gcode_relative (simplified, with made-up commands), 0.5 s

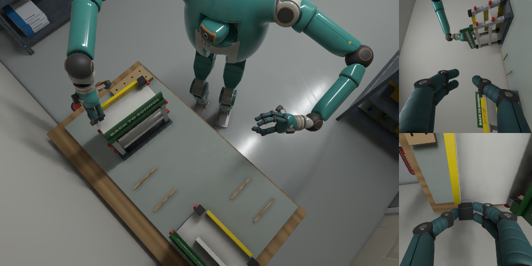R 643 -306 225, 24 -10 -97, 48 87 3, 21, tips 0 -19 145, 12 19 146, -12 19 147. L 483 257 197, 44 -86 24, 34 -8 -94, 24, tips 0 21 146, 12 -20 147, -12 -20 147. Base. Camera 889 156 1092, -33 -9 -94, -31 95 1

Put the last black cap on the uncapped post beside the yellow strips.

T1 G91 G1 X-0.2 Y-0.1 Z0.8 A0.0 B0.0 C0.0 S33.5
T1 M100 (thumb) 0.0 -17.5 3.2
T1 M100 (index) 0.0 13.5 2.1
T1 M100 (middle) 0.0 15.9 2.6
